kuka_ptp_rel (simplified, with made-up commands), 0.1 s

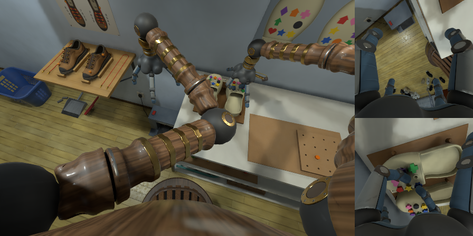R joints 45 87 -116 81 91 -63 -69, 746 -341 98, 0 1 -100, -26 97 1, 23, tips 0 -23 162, 143 0 160, 1 19 158, -146 0 157. L joints -63 67 80 110 -71 -107 48, 633 127 258, 0 0 -100, 0 -100 0, 195, tips 0 110 179, 110 0 179, 0 -110 179, -110 0 179. Torso joints 429. Base. Camera 100 0 856, 48 2 -87, 4 -100 0

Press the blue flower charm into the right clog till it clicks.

R: PTP_REL {A1 0.51, A2 0.89, A3 0.19, A4 1.10, A5 0.37, A6 -0.25, A7 0.56}
R: GRIP(42.0)
R: SET_middle({middle_x -0.1, middle_y 1.4, middle_z 0.9})
L: PTP_REL {A1 -0.07, A2 -0.10, A3 0.13, A4 0.16, A5 0.14, A6 0.05, A7 -0.08}
SET_torso({t1 1.5})
